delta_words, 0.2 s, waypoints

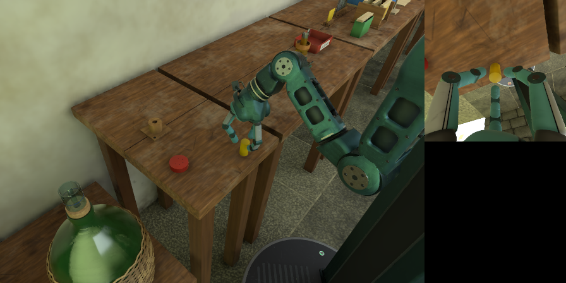R 109 540 580, 0 100 0, 99 0 -15, 39, tips 0 -28 152, 24 14 152, -24 14 152. Base. Camera 593, 2 69 73, 100 -3 0

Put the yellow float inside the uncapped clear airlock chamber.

R left 1 down 5 tipaway 0 close 8t500502500i497498499m503498499 B500500500
